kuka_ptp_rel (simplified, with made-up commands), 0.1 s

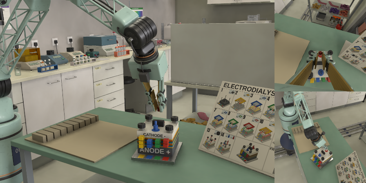R joints 24 41 78 30 69 -111, 888 -216 1036, 12 46 -88, 96 -27 -1, 16. Torso joints 36. Base. Camera 1005 -1465 1397, -15 96 -23, 99 15 -3

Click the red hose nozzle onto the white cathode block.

PTP_REL {A1 0.02, A2 0.44, A3 0.24, A4 0.17, A5 -0.57, A6 -0.42}
GRIP(0.0)
